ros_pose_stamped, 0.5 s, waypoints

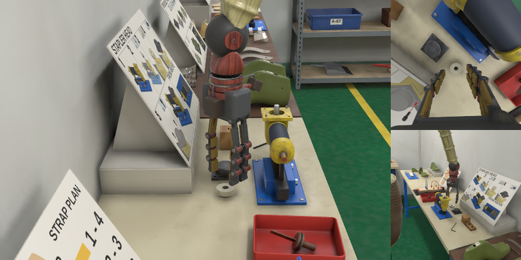R 606 205 863, 2 0 -100, -73 69 -1, 60. Base. Camera 583 1171 1355, 8 -92 -39, -100 -7 -3
pose: {position: {x: 0.6060, y: 0.2052, z: 0.8625}, orientation: {x: -0.395, y: 0.918, z: -0.002, w: 0.008}}
gripper: {position: 0.0599}
base: {forward: 0.0000, left: 0.0000, turn_left: 0.000}

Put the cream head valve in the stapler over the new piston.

pose: {position: {x: 0.6064, y: 0.2063, z: 0.8295}, orientation: {x: -0.397, y: 0.918, z: -0.001, w: 0.009}}
gripper: {position: 0.0559}
base: {forward: 0.0000, left: 0.0001, turn_left: 0.000}
